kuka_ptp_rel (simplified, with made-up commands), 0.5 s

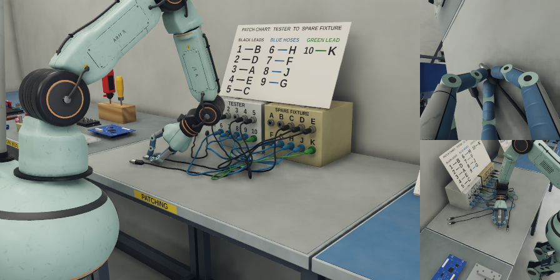R joints 5 40 115 55 61 17, 340 148 13, -29 73 -62, 22 -57 -79, 9, tips 0 -13 147, 13 3 145, -11 4 144. Torso joints 272. Base. Camera -468 -923 415, 68 69 -26, 70 -71 -4

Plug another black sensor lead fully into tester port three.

PTP_REL {A1 0.17, A2 -2.98, A3 0.89, A4 -1.04, A5 1.28, A6 1.86}
GRIP(0.0)
SET_thumb({thumb_x 0.0, thumb_y -0.3, thumb_z 0.2})
